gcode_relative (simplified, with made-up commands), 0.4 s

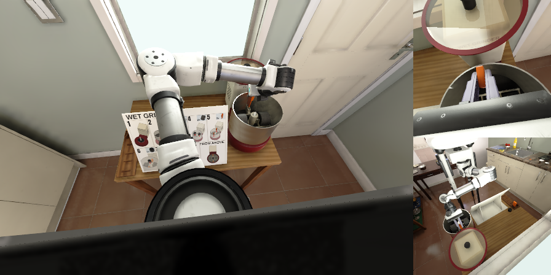R 726 -278 992, 64 0 -77, 1 -100 0, 13. Base. Head -6 58. Camera 238 -8 1432, 52 -6 -85, -11 -99 0

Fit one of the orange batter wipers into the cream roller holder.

G91 G1 X1.0 Y-3.2 Z-5.6 A0.0 B0.0 C0.0 S0.0
